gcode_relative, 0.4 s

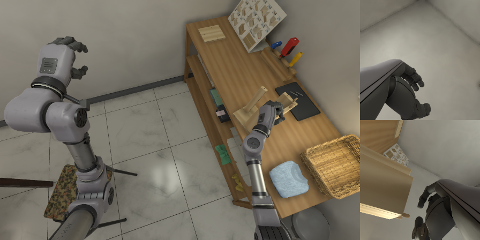R 536 -437 1076, 30 -95 -6, 92 27 27, 8, tips 15 30 108, 22 62 110, 5 43 74, -11 40 66, -27 38 59. L 581 294 1317, 74 4 -67, -67 9 -73, 36, tips 15 -21 124, 23 -73 125, 5 -72 125, -13 -73 122, -33 -73 109. Base. Head 0 66. Camera 219 0 1675, 41 0 -91, 0 -100 0

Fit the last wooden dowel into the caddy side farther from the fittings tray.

T1 G91 G1 X-4.4 Y13.4 Z40.8 A0.0 B0.2 C0.0 S7.8
T2 G91 G1 X0.0 Y0.0 Z0.0 A0.0 B0.0 C0.0 S36.4
